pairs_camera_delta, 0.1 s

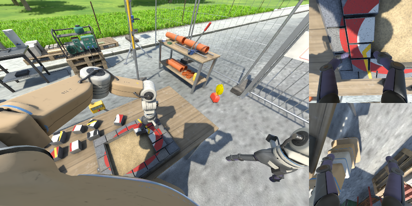R 380 259 410, 0 68 73, 88 35 -32, 126, tips 0 -74 146, 0 74 147. L -25 160 671, 1 68 74, -85 39 -35, 63, tips 0 41 146, 0 -39 147. Base. Camera 1483, 0 -68 -73

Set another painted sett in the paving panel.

R: position x=+0 y=+0 z=+0 thumb thumb_x=+0 thumb_y=+0 thumb_z=+0 index index_x=+0 index_y=+0 index_z=+0 | L: position x=-19 y=-24 z=-15 rotation rx=-0.5 ry=+7.8 rz=+8.6 grip=+41 thumb thumb_x=+0 thumb_y=+22 thumb_z=+0 index index_x=+0 index_y=-23 index_z=+0 | base forward=+0 left=+0 turn_left=+0.0
